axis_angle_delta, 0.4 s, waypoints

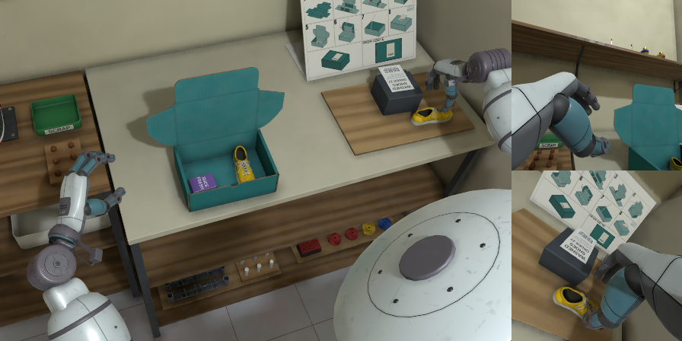R 822 -695 908, -1 -9 -100, 99 -10 0, 70, tips 21 13 153, 30 103 155, 6 103 154. L 752 287 995, 55 -72 -43, -70 -11 -71, 61, tips 21 -18 153, 30 -99 155, 6 -99 155. Base. Camera -12 283 1995, 54 -26 -80, -35 -94 7

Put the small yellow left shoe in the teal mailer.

right position: 0.0 -0.6 -2.8; rotation: -0.94 -0.34 -0.06 0.5; thumb: 0.0 -0.1 0.0; index: 0.0 -0.1 0.0; middle: 0.0 0.0 0.1
left position: 0.0 0.0 0.0; rotation: -0.65 -0.73 -0.21 0.1; gripper: 6.1; thumb: 0.0 0.0 0.0; index: 0.0 0.0 0.0; middle: 0.0 0.0 0.0
base: 0.0 0.0 0.0
